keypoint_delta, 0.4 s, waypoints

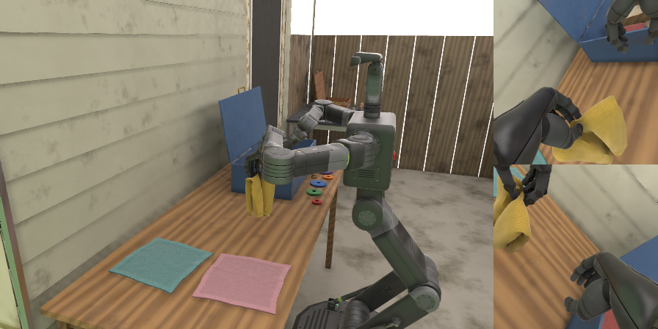R 168 565 1692, 0 100 0, -99 0 10, 29, tips 15 25 124, 21 69 125, 4 69 125, -13 70 122, -28 72 109. L 55 550 1509, -1 100 0, 55 1 -84, 2, tips 15 -41 122, 21 -58 125, 4 -58 124, -13 -55 122, -28 -56 110. Base. Camera 1572, 0 31 95, 100 -1 0

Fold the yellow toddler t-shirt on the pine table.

R489498516504500505494499496t500500500i500500500m500500500r500500500l500500500 L522505510500499506500499494t502493497i500505498m500501500r500499500 B500500500
